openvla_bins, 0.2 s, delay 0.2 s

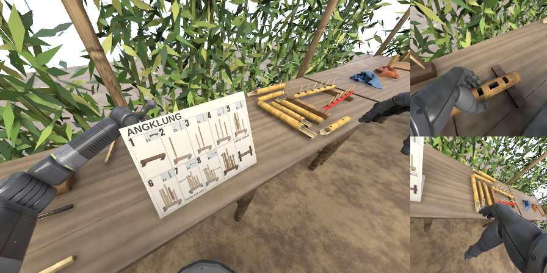R 449 -10 343, 1 73 68, 6 -68 73, 96, tips 15 -12 123, 21 106 124, 4 106 125, -13 107 122, -28 104 102. L -179 -6 666, 58 61 54, 23 51 -83, 45, tips 15 -17 124, 21 -78 126, 4 -75 125, -12 -76 122, -28 -80 110. Base. Camera 485, -1 -73 -68

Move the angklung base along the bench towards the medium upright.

128 128 128 128 128 128 255 128 128 128 128 128 128 128 128 128 128 128 128 128 128 128 128 128 128 128 128 128 62 128 126 128 128 127 128 128 126 127 128 131 128 128 130 128 128 128 128
